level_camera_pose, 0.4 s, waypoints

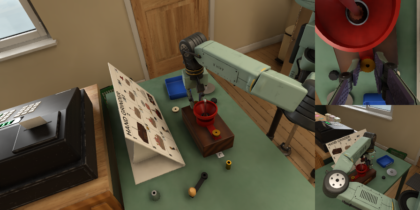R 59 564 580, 0 100 0, -99 0 -12, 25. Base. Camera 672, -12 69 72, 98 17 0
R515641395500600500401500488025 B500500500

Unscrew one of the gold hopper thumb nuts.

R515641395500600500401500489040
